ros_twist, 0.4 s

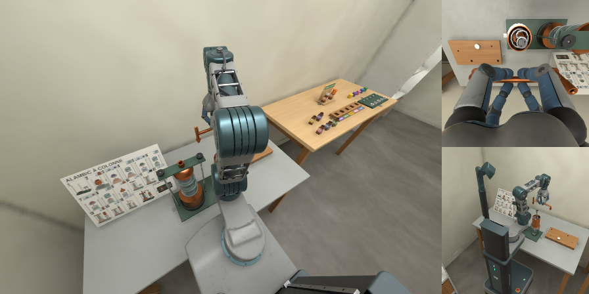R 446 -119 417, 1 0 -100, 72 70 0, 19, tips 0 -19 156, 19 0 157, 0 20 157, -20 0 157. Base. Camera 8 123 837, 57 -34 -75, -51 -86 0

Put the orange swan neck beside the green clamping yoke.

twist: {linear: {x: -0.105, y: 0.168, z: 0.079}, angular: {x: 0.00, y: 0.00, z: 0.01}}
gripper: {position: 0.005}
thumb: {thumb_x: 0.000, thumb_y: 0.000, thumb_z: 0.000}
index: {index_x: 0.000, index_y: 0.000, index_z: 0.000}
middle: {middle_x: 0.000, middle_y: 0.000, middle_z: 0.000}
ring: {ring_x: 0.000, ring_y: 0.000, ring_z: 0.000}
cmd_vel: {linear: {x: 0.000, y: 0.000}, angular: {z: 0.000}}
